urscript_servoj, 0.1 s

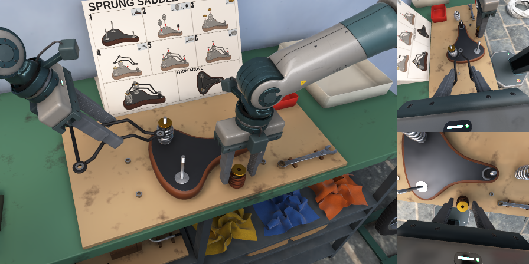R joints 122 26 -118 121 -70 66 84, 484 -93 56, -1 0 -100, -1 -100 0, 58. L joints 105 49 -91 100 124 -71 -41, 600 155 161, -1 -58 -82, -100 0 1, 50. Torso joints 590. Base. Camera 109 207 676, 61 -31 -73, -38 -92 8
servoj([2.1316, 0.4486, -2.0556, 2.1096, -1.2197, 1.1521, 1.4663]) # right
rq_move(140) # right
servoj([1.8295, 0.8598, -1.5925, 1.7484, 2.1598, -1.2354, -0.7102]) # left
rq_move(155) # left
set_torso([0.590])
set_base([0.000, 0.000, 0.0000])

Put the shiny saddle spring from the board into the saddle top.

servoj([2.1955, 0.4879, -2.0139, 2.0675, -1.1245, 1.2326, 1.3834]) # right
servoj([1.8294, 0.8600, -1.5926, 1.7492, 2.1593, -1.2347, -0.7098]) # left
rq_move(175) # left
